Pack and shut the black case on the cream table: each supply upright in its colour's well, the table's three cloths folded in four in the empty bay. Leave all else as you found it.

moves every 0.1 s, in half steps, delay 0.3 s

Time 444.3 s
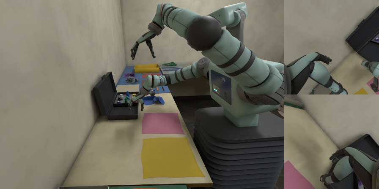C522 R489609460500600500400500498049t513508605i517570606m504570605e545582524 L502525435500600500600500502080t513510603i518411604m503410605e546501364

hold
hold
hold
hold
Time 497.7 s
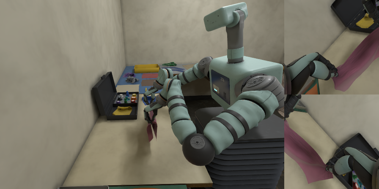C522 R509600457500600500400500501000t512535604i518543605m504542605e550591520 L508600409500600500600500499000t514467605i518457606m503462604e540581339

R490506500500500498500 L492506500500500498500
R480514501500500494500 L480516499500500494500
R472522501500498492500 L470522499500500494500
R468526501500498494500 L468524501500500494500
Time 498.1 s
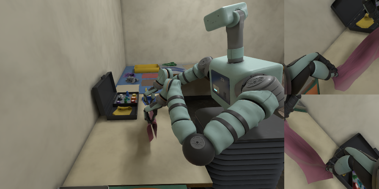C522 R508600457500600500400500501000t512535604i518543605m504542605e550591520 L508600409500600500600500499000t514467605i518457606m503462604e541581339

R468526501500500494500 L468526501500500494500
R468524503500500494500 L468526501500502494500
R468524501500500496500 L468526501500502494500
R470526501500500496500 L468524499500500496500
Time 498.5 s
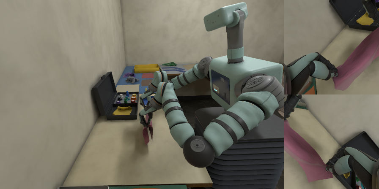C522 R502605457506600500400506501000t512535604i518543605m504542605e551594517 L502605409506600500600494499000t514467605i518457606m503462604e542584341

R470526501500500494500 L468524499500500496500
R468526501500500494500 L468526501500500494500
R468526501498500496500 L468526501500500494500
R468526501498500496500 L468526499500500496500
